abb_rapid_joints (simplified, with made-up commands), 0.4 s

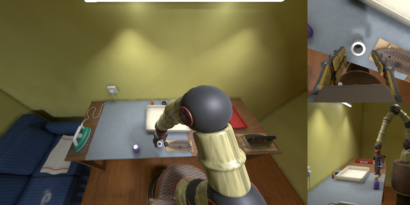R joints -27 2 39 121 -1 18 -1, 348 161 115, 0 0 -100, 48 -88 1, 66. Torso joints 280. Base. Camera 51 197 967, 64 3 -76, 5 -100 0
MoveAbsJ [-27.0,2.3,39.1,120.9,-1.0,17.5,-0.8], v10, fine, tool0;
g_MoveTo 66.4;
Set_torso [279.8];
Set_base [0.0,0.0,0.0];

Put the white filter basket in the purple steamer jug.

MoveAbsJ [-27.0,4.4,40.4,119.7,-1.0,15.3,-0.9], v50, fine, tool0;
Set_base [0.1,0.1,0.0];
